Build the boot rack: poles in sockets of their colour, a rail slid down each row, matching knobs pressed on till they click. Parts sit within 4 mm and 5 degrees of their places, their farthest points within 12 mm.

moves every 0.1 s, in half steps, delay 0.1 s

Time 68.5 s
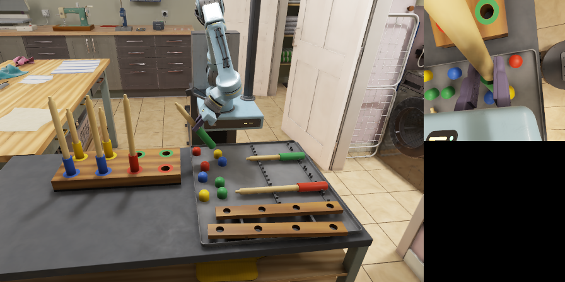C530 R478617489433573491487500599019e498522549

R397472484494498538500e493508489
R399472484494498536500e489512487
R397472484496498538500e490514483
R399470482496498538500
R401474482496500536500
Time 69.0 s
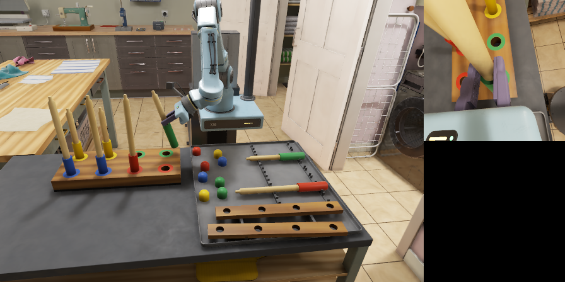C530 R451609485412546487485500599019e496525546

R399488484496500534500
R407502485497498530500
R429520490498498520500
R457532493e475530475
R482526498
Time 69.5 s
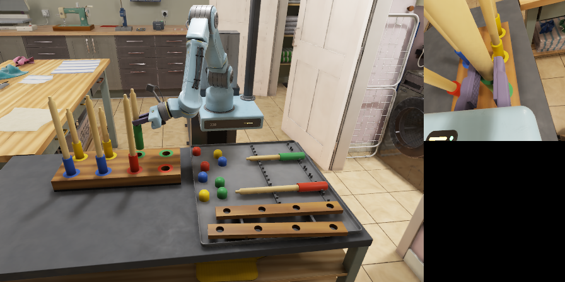C530 R430610482405526486486499599019e491533538

R494510499
hold
hold
R500508500502498496500
R500516500505498493500
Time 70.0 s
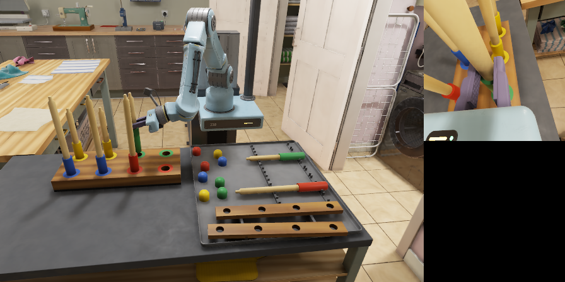C530 R429612481405528486485499599019e490534537

R500518500503500492500
R500518500
R500518500
R500520500
R500534498
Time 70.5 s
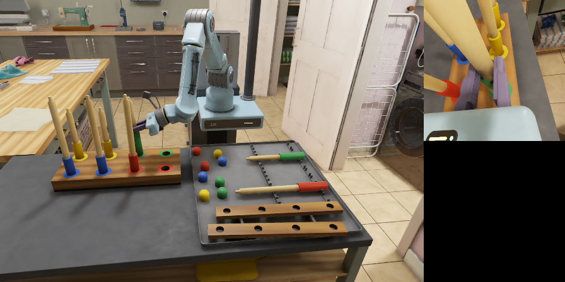C530 R429615482406530486485499599019e488535536

R502550498
R506562497506498497500
R510570497
R512580497
R499504494500500500500
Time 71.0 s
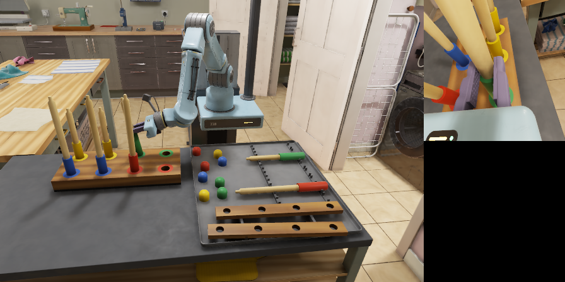C530 R426617482404525486486502599019e488539533

R503504494500500498500
hold
hold
hold
R504502498
hold
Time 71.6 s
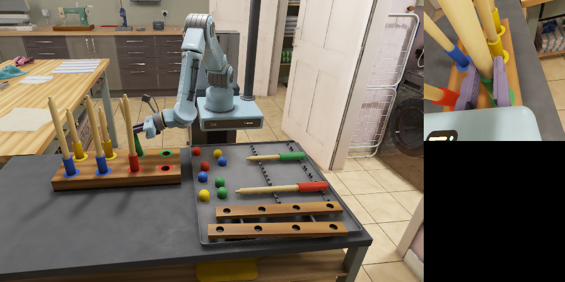C530 R426617481404525487487501599019e489539533

R502498498
R502492500
R502484500500500502500
R506486503499500510500
R510490501498500514500
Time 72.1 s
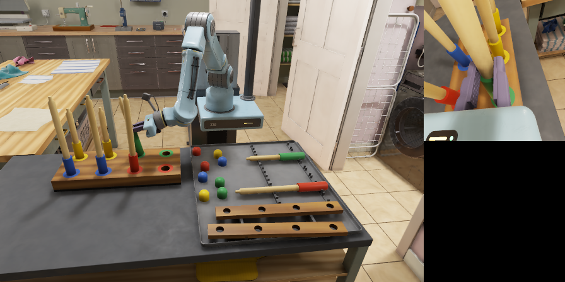C530 R426615481404524486486501599019e490537534

R512494501500500516500
R512494503500500516500
R510496501500500514500
R506496501499500508500
R502498502500500504500
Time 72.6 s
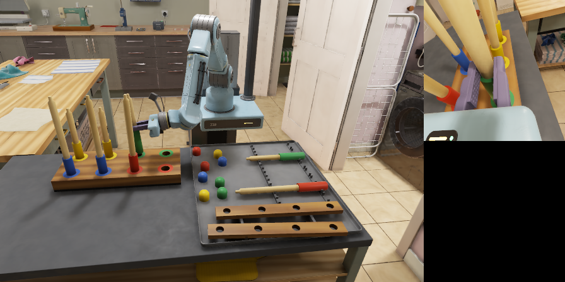C530 R429614482402511486486500599019e495540531

hold
hold
hold
R500506498500500502500
R498512498500500504500
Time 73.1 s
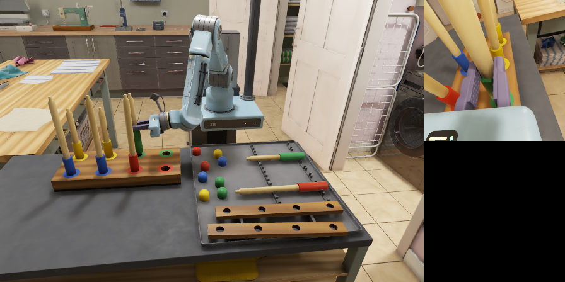C530 R429614482401510486486500599019e495540530

R498516498
R500514500e491510493
R500514502
R498514502
hold
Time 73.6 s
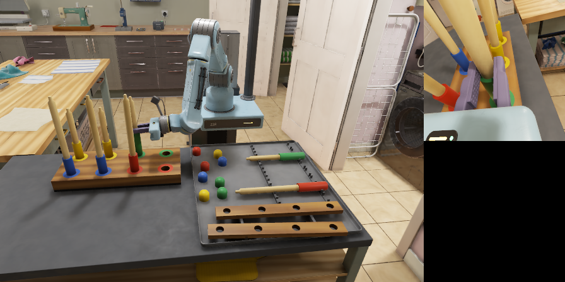C530 R429616482401508486486501599019e494543528

hold
R500514500
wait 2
R500504500
R500494500
R498492500
R496494502
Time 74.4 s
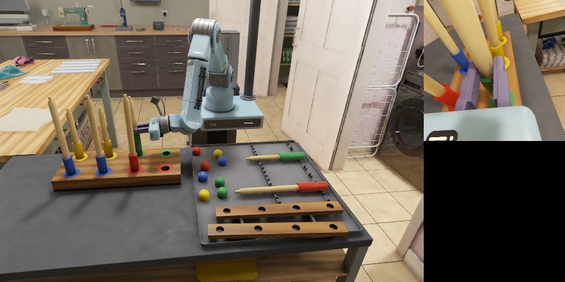C530 R429616482401508486486500599018e495542529

R496502500
R498508500
R500514500
R500516500
R500512500
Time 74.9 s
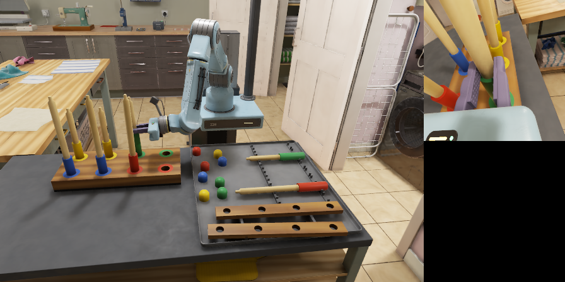C530 R428617482401508486486500599019e494543528

hold
hold
hold
R502520500
R502534500
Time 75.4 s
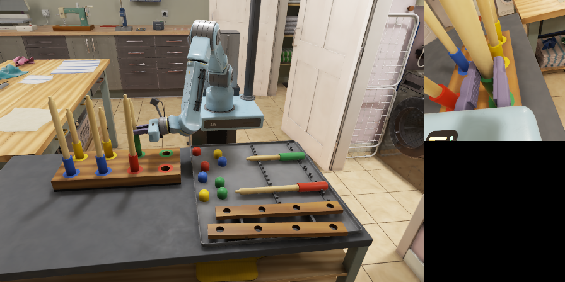C530 R428618482401508486486501599018e494544527

R502544498
R500546498
R500544498
R502540500
hold
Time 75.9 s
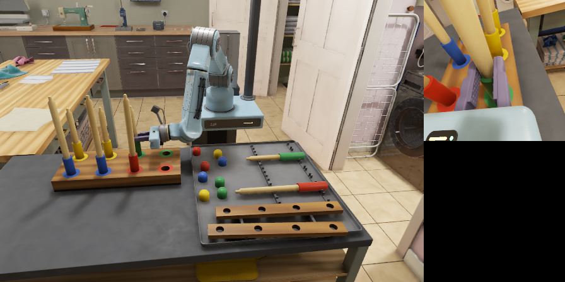C530 R429625482401507486486501599019e494550523

R500528498
hold
hold
R502514498
R504502498505498495512
R504500500
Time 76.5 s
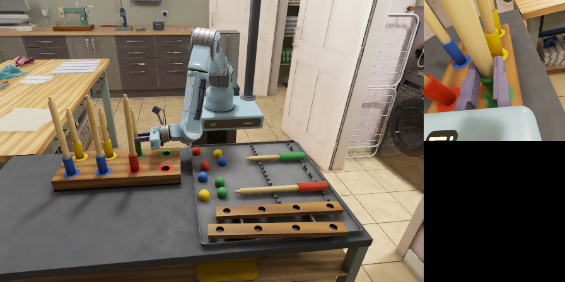C530 R429625482401507486486500599020e495549524

hold
hold
hold
R500498500
R504496502e496494504
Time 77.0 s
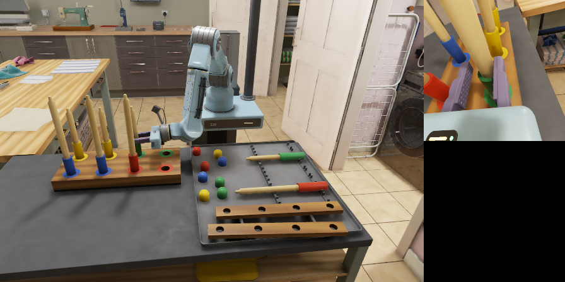C530 R429625482401509486485500599031e495548524

R523494507e507490505
R549494510500500498500e521484507
R576496501501500490500
R589498492502502480500
R595504481503502470500
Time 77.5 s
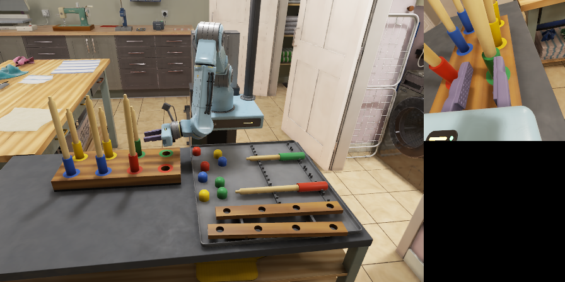C530 R444624483402516486486500599031e500543527

R594508475504500464500
R590508472506500464500
R590508470506500464500e501486512
R590508470504500464500e497490508
R590508470504502462500e499494506
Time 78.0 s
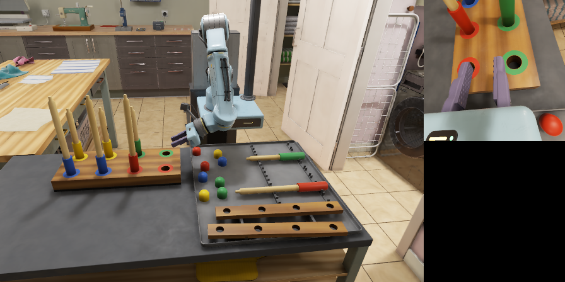C530 R470625475413548487486500599031e503538531

R590508470504502464500e500500502
R590508470504500464500e498504498
R590508472506500464500
R592508472506500464500
R594508471504500464500
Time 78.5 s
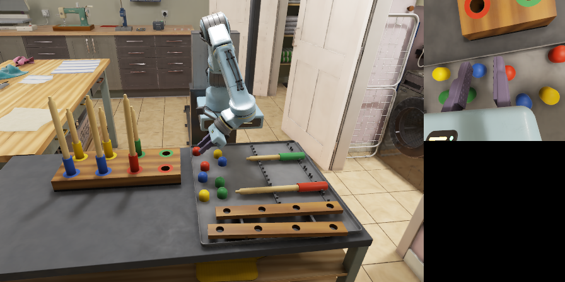C530 R495627467434574491487500599031e503539530

R594506473504500462500
R592506472504500464500e494522481
R592504470504500464500
R592506472504500464500
R594504473504500464500
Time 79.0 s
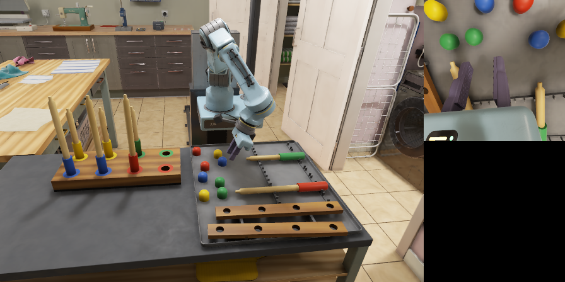C530 R520629459462592494487501599031e504545525

R594504473506500464500
R594504471506500464500
R594504471504502462500e507548473
R592502472504502464500e509550473
R594502473504500464500
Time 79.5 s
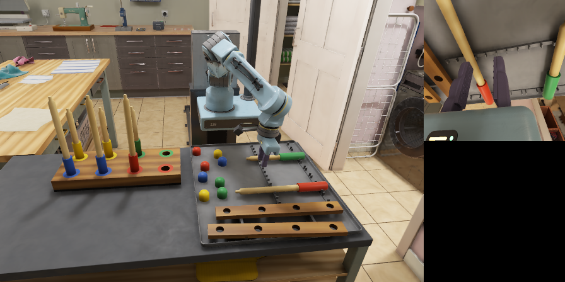C530 R546629451495600499487500599031e507557518

R596504473504500464500
R594512471504500464500
R586520474504500466500
R558534483503500476500
R527540491
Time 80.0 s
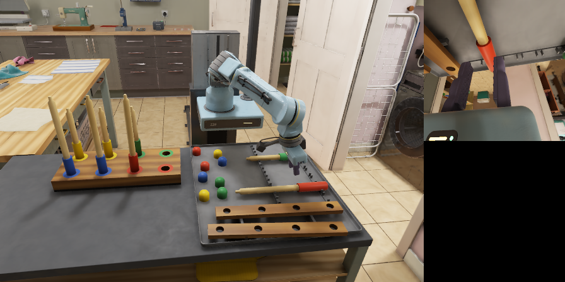C530 R569633444525597503487501599031e514572511

R506528497500500498500
R502510500
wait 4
R498500500
hold
hold
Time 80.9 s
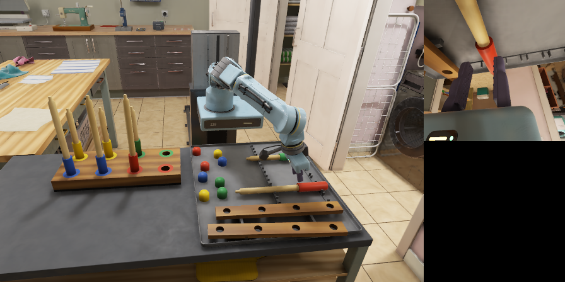C530 R569637444526597503487501599031e515574510

hold
R498522498500502500500
R498542496
R498550496
R500544496
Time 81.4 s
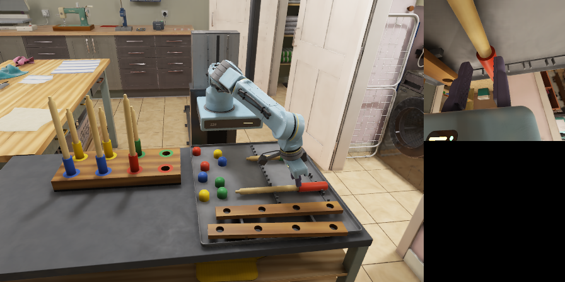C530 R569644443526597503488501599031e515578509

R500540496
R501532494
R500518496
hold
hold
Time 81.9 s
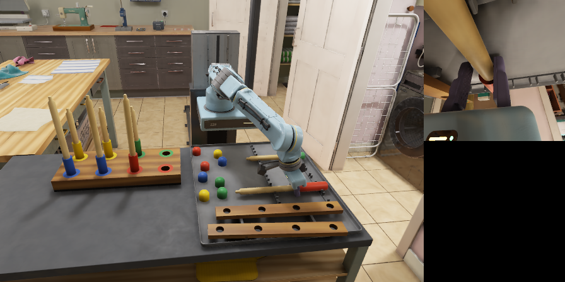C530 R569651442526597503488501599031e516583508

R500500500500500500469
hold
hold
hold
hold
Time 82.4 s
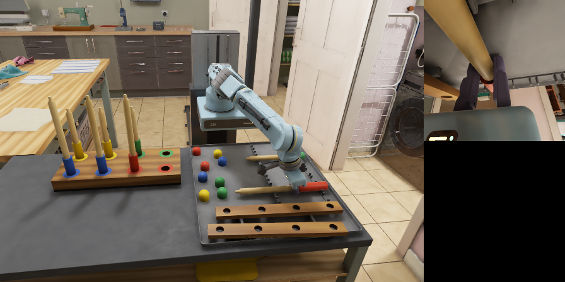C530 R569651442526597503488501599019e516583508

hold
hold
hold
R498470500e496488502
R492442501500500504500e493470507
R469426504498500514500
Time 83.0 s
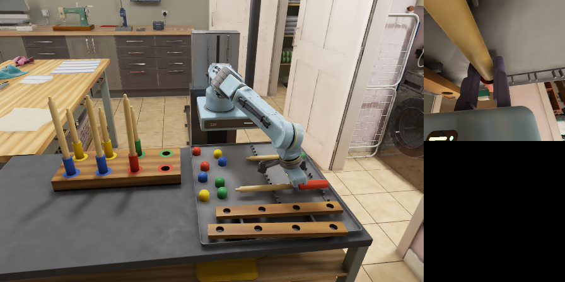C530 R568645442525597502488501599019e515580509

R443428509497500524500
R420442513496502532500
R412464516496500536500
R410476516498500538500
R406476515495500540500
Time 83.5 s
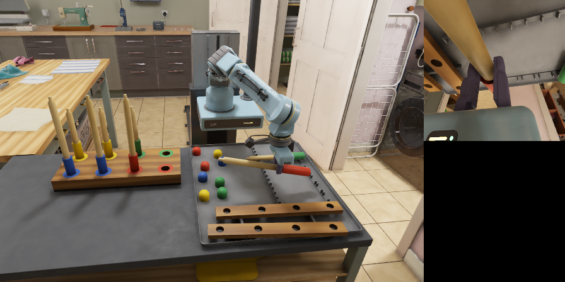C530 R548631446496600499488500599019e511562515

R406474515495500540500
R408474515495500540500e493460521
R408474513495500540500
R406472515495500540500
R410472516496500538500
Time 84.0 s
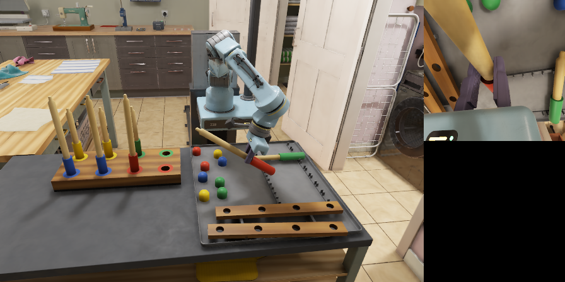C530 R522624450461592495489500599019e510550521

R410472516498500538500
R410472514497500540500
R408470515495500540500e498476516
R410470516495500540500e494478515
R410470516496500538500
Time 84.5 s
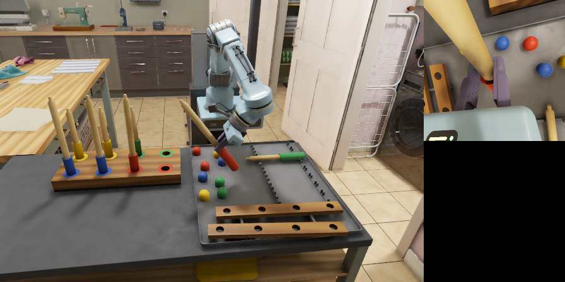C530 R498616455431572493489500599019e509543526

R412470514495500540500
R412470514495500540500
R412468516495500540500
R410468516496500538500
R408480515496500538500e488502499
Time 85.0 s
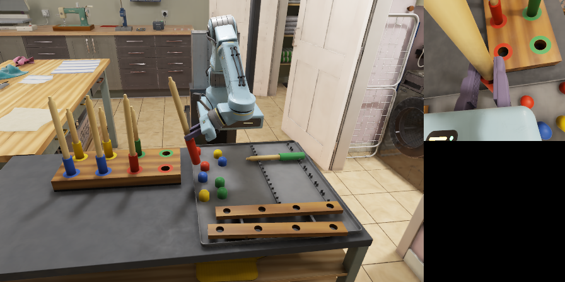C530 R473608459410542491489500599019e510539529

R412494512496500534500
R427516508499500522500
R456532501501498508500
R480526498
R496508500498500502500
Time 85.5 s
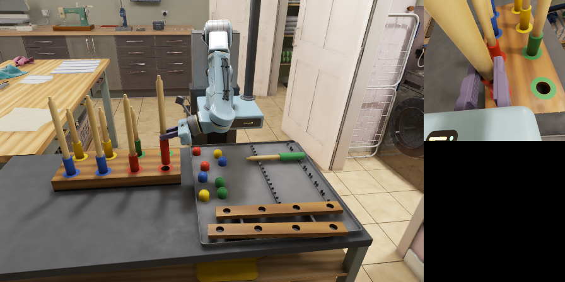C530 R457612461404526490489499599019e506543526

hold
R502500500500500500500
R500502500
R500510498
R500518496500500498500
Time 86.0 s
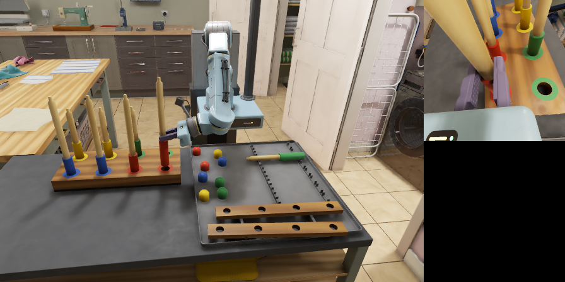C530 R457612461404526490489500599019e506544525

R500520496
R500518498
R500520500
R500522500
R500530500
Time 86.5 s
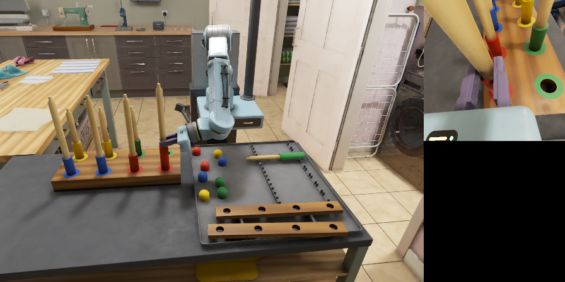C530 R457617460404526489489500599019e506547523

R500540500
R500546500e492526485
R500546500
R500542500
R500536500
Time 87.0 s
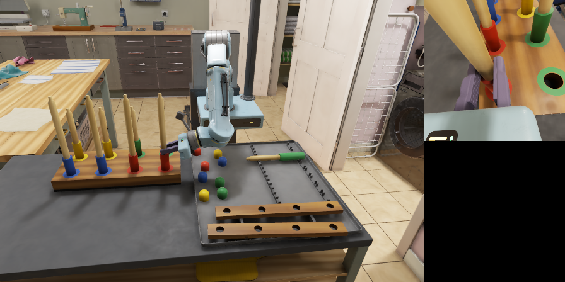C530 R457624460404525489489501599019e505552520

R500534500
hold
hold
hold
R502514500
R502502502505500495512
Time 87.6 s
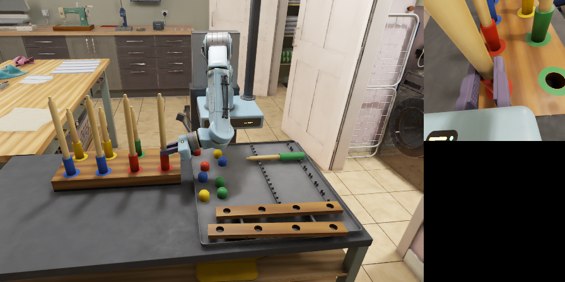C530 R457625460404524489489501599019e506553520

R502498502
hold
hold
hold
R500498502
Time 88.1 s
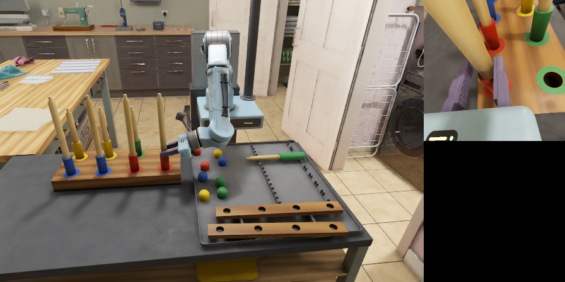C530 R458624460404527490489500599031e505551521

R504496504
R525494507
R553494510500500498500
R577496517501500488500e521478512
R586502522503500476500e510468521
